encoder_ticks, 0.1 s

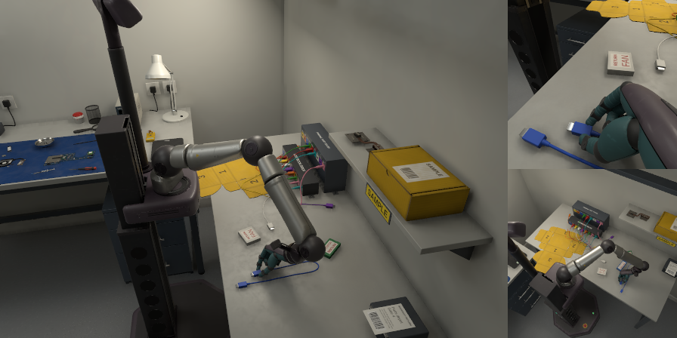R joints 28 75 -35 63 -152 -101 31, 331 -324 864, -56 -7 -83, -13 99 0, 3, tips 16 33 124, 17 60 125, 7 43 69, -10 40 61, -21 40 56. Torso joints 727. Base. Camera 190 -1199 1819, 13 84 -53, 98 -17 -4
2363,2903,1644,2759,317,901,2403,3,16,33,124,17,60,125,7,43,69,-10,40,61,-21,40,56,727,0,0,2048

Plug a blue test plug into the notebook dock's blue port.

2360,2889,1640,2766,313,892,2401,0,16,44,121,17,50,122,7,43,66,-10,40,60,-21,40,54,727,0,0,2048
